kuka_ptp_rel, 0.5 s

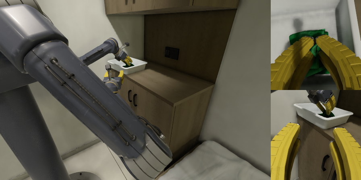R joints 11 49 -55 131 -44 -34 -84, 479 -114 968, 82 57 3, 57 -82 0, 56. L joints 44 4 -41 87 35 -95 -123, 770 5 944, 72 -10 -69, -21 -97 -8, 2. Camera -66 -660 1260, 71 52 -47, 58 -81 -2

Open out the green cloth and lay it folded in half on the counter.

R: PTP_REL {A1 0.04, A2 -0.02, A3 -0.03, A4 -0.01, A5 0.05, A6 -0.02, A7 -0.03}
R: GRIP(54.8)
L: PTP_REL {A1 0.99, A2 1.35, A3 4.63, A4 13.81, A5 5.61, A6 -7.02, A7 0.88}
L: GRIP(0.0)
